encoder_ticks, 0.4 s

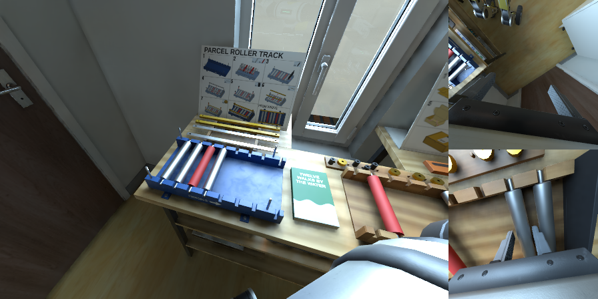R joints 101 136 -103 90 -98 85 -4, 45 -657 45, 0 0 -100, -64 -76 0, 37. L joints 151 63 -123 103 -60 107 -143, 360 330 340, 0 0 -100, 0 100 0, 110. Torso joints 420. Base. Head -23 44. Camera 116 -32 448, 67 -28 -69, -39 -92 0
3193,3594,879,3076,938,3014,2001,37,3771,2760,652,3215,1369,3270,419,110,420,0,0,2048,1787,2543

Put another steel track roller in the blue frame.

3207,3595,856,3071,928,2999,1999,37,3771,2760,651,3215,1369,3270,419,110,421,0,0,2048,1788,2543
